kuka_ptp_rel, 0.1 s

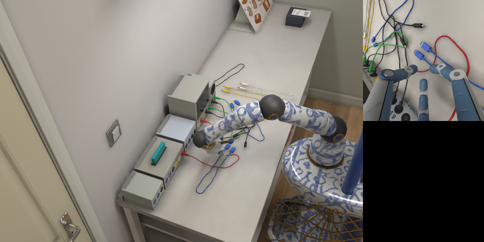R joints -37 50 -14 82 -20 71 -46, 518 111 878, -9 -58 -81, 12 80 -59, 29, tips 0 -22 147, 20 12 147, -19 12 147. Torso joints 513. Base. Camera 68 1230 2287, 35 -61 -71, -90 -43 -8

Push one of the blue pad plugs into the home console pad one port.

PTP_REL {A1 -0.03, A2 -0.04, A3 -0.01, A4 0.06, A5 -0.01, A6 -0.02, A7 0.03}
